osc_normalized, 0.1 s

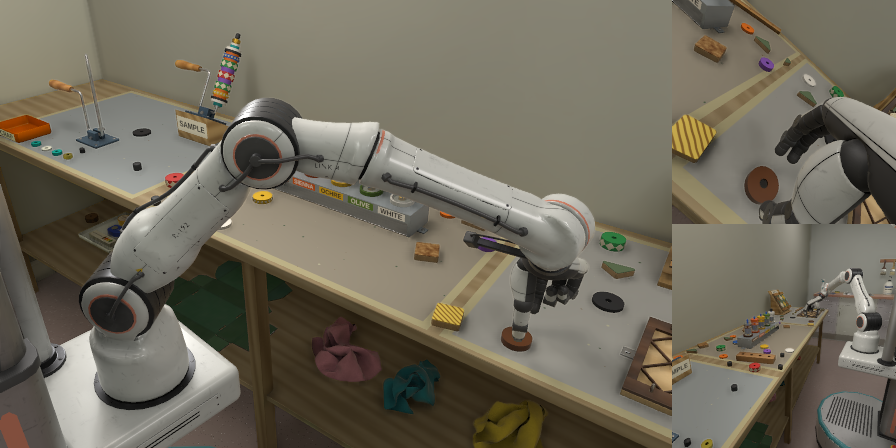R 570 -442 862, 1 1 -100, 95 30 1, 65, tips 21 23 176, 33 109 178, 9 110 178, -14 57 94, -31 55 85. Base. Camera -250 -747 1518, 63 59 -50, 69 -73 1

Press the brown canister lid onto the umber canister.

[0.000, 0.000, 0.000, -0.007, -0.001, -0.001, 0.04, 0.000, 0.000, 0.000, 0.000, 0.000, 0.000, 0.000, 0.000, 0.000, 0.000, 0.000, 0.000, 0.000, 0.000, 0.000, 0.000, 0.000, 0.000]
